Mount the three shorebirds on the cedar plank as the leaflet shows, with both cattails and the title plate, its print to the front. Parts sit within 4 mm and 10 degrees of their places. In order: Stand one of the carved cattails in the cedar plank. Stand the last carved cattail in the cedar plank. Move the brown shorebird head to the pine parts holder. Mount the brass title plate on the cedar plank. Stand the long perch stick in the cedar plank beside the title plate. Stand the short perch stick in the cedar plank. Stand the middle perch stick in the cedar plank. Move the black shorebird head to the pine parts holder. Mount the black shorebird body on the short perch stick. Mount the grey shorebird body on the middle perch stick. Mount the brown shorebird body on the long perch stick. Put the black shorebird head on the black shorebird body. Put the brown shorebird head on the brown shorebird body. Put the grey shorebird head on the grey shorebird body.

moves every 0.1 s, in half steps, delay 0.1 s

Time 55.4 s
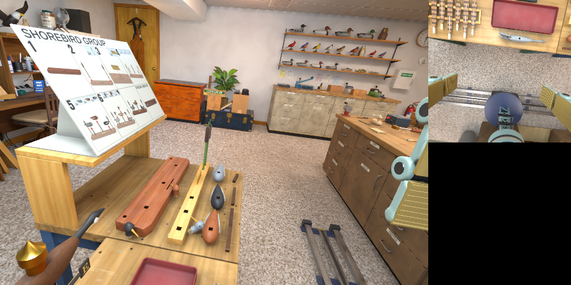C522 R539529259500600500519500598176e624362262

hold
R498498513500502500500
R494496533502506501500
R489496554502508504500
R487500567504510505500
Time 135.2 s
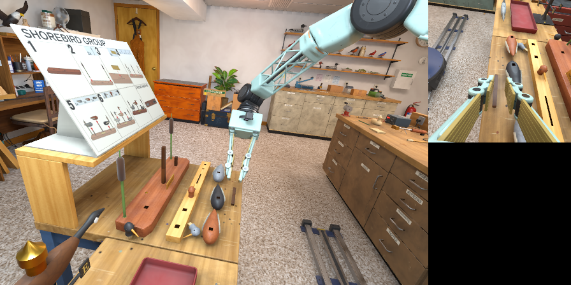C522 R530594409486571431402499519027e599465390

hold
hold
hold
R500520497
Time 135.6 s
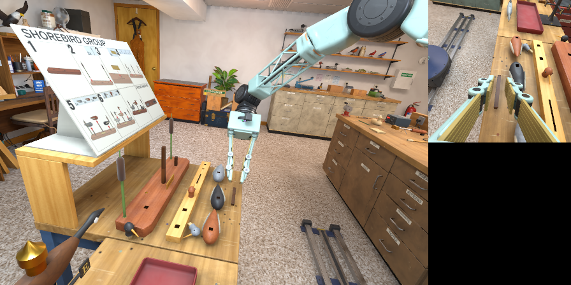C522 R530594409487571431402500518027e598466390

R497540493
R497544490
R499534492
R497528493500500500500
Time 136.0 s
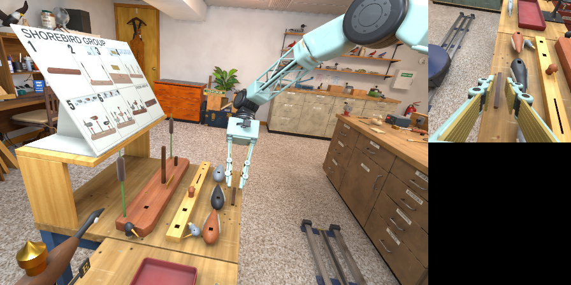C522 R530601407488571430402500517027e597471391

R497524493500500500473
R501514496
R501504498
hold
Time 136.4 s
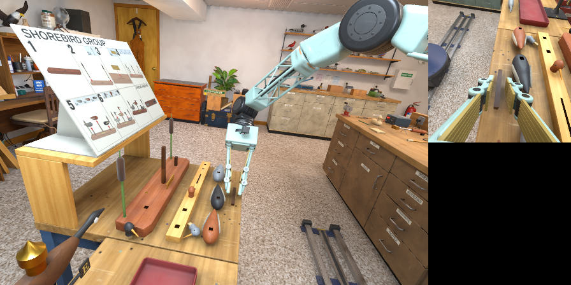C522 R529606406488570430401500517023e596474391

hold
hold
R500498500
R500482500500506497500
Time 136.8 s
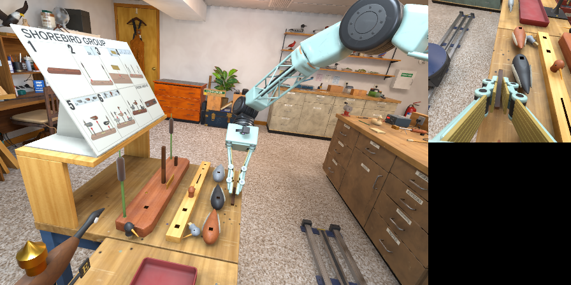C522 R529606406488571430402500517010e596473391

R498466499498512496500
R496460499495524494500
R491464496490538490500
R486464492483548486500
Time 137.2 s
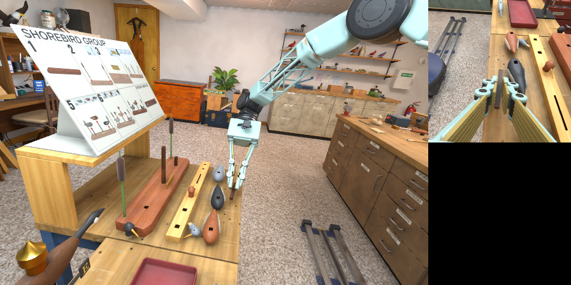C522 R528599406481570431405505531010e599467391

R478462489480556483500
R473466486478558482500
R467468484477558481500
R464474482473556479500
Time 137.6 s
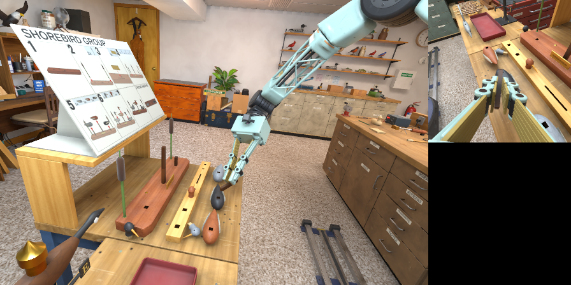C522 R523591403461563433428524565010e604456391

R464478482471556479500
R462482481469556481500
R462484481468554483500
R462488481467552481500
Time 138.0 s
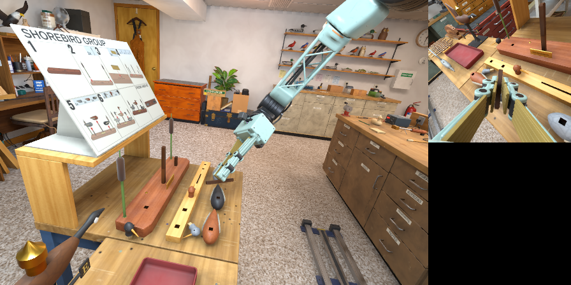C522 R515587399443557440465549580010e606448388

R462488481465552480500
R463488479463552479500
R463492479463550479500
R464494482464548482500
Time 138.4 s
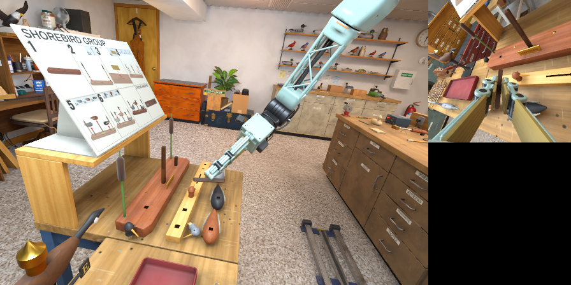C522 R506584393429552452510575566010e604441383

R464494482461548482500
R463494479461550482500
R463496479461548482500
R464496482461548482500
